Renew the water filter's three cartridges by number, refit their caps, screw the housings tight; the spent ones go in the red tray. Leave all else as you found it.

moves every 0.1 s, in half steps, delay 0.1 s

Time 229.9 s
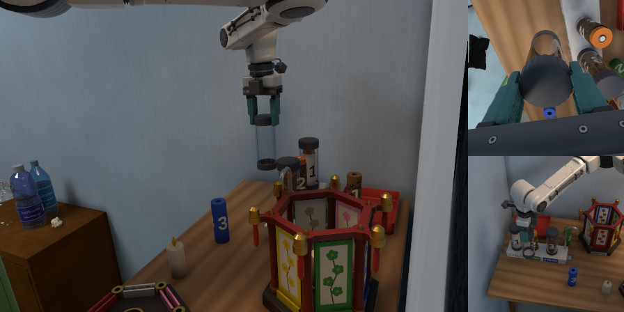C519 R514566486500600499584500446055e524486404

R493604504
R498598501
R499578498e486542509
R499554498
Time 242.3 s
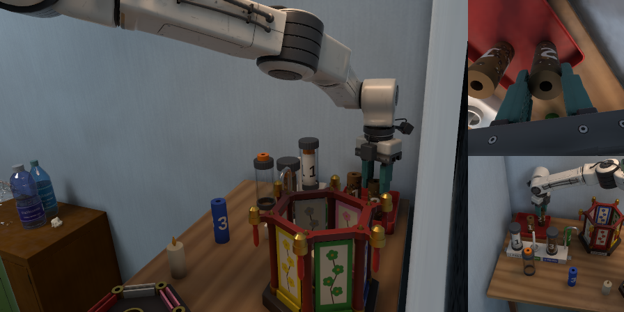C519 R580600451500600500555500417037e521508398

hold
hold
hold
R500502500500500500512
hold
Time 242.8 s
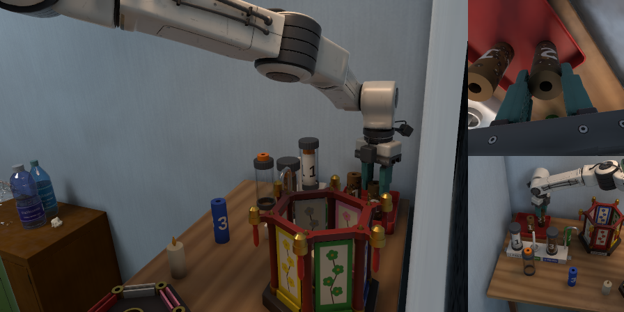C519 R580600451500600500556500417037e521508399

hold
hold
hold
hold
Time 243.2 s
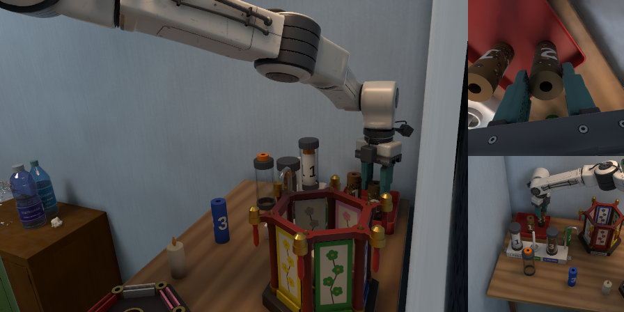C519 R580601451500600500555500417048e520508399

R498490501
R500476500
R500454500
R496430499500502500500
